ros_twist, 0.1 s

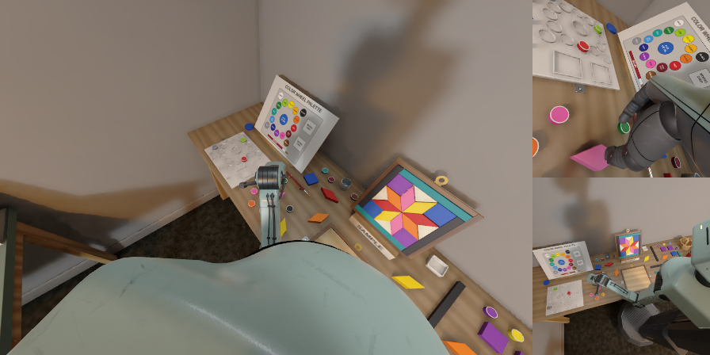R 490 231 76, 7 -13 -99, 90 44 1, 27, tips 19 24 149, 20 88 150, 8 52 89, -13 49 79. Base. Camera 92 36 765, 49 29 -82, 51 -86 0

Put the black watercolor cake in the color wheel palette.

twist: {linear: {x: -0.087, y: -0.211, z: -0.015}, angular: {x: 0.27, y: 0.15, z: 0.02}}
gripper: {position: 0.027}
thumb: {thumb_x: 0.000, thumb_y: 0.000, thumb_z: 0.000}
index: {index_x: 0.000, index_y: 0.000, index_z: 0.000}
middle: {middle_x: 0.000, middle_y: 0.000, middle_z: 0.000}
ring: {ring_x: 0.000, ring_y: 0.000, ring_z: 0.000}
cmd_vel: {linear: {x: 0.000, y: 0.000}, angular: {z: 0.00}}
